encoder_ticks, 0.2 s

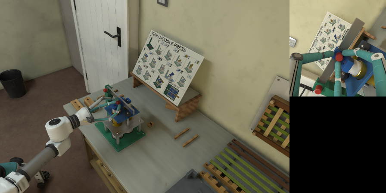R joints 100 53 -95 109 -20 -28 -75, 828 -63 246, 87 49 -2, -2 -1 -100, 22, tips 0 -17 199, 17 9 198, -15 9 199. Torso joints 153. Base. Camera 807 -836 929, 15 75 -64, 99 -17 4
3186,2654,966,3286,1820,1733,1198,22,0,-17,199,17,9,198,-15,9,199,153,0,0,2048

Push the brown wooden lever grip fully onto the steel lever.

3184,2677,965,3315,1816,1727,1197,41,0,-28,200,26,15,199,-25,15,200,153,0,0,2048
